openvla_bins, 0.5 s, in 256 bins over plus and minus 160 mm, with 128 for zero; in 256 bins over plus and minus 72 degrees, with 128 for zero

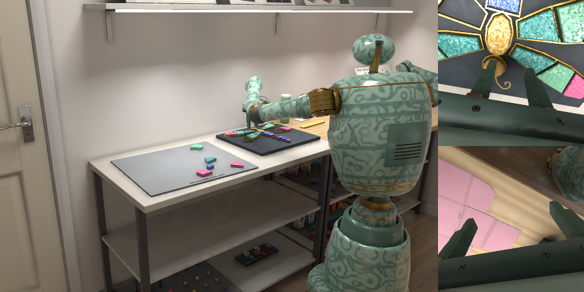R 939 -191 2068, -1 95 33, -22 32 -92, 110. L 178 -114 2101, 0 95 33, -79 20 -58, 43. Base. Camera 638, 0 -95 -32

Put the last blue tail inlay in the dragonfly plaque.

128 128 128 128 128 128 255 91 152 49 128 127 128 100 128 128 128
